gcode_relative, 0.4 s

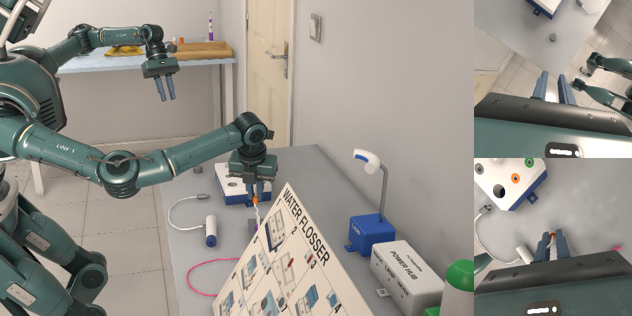R 628 -281 88, 13 27 -95, 88 -47 -1, 13. L 462 221 209, 16 -42 -89, -93 -36 0, 21. Base. Camera 349 -1408 696, 19 90 -40, 98 -21 -1

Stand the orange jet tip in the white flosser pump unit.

T1 G91 G1 X10.3 Y88.6 Z21.2 A0.6 B-0.2 C5.4 S8.9
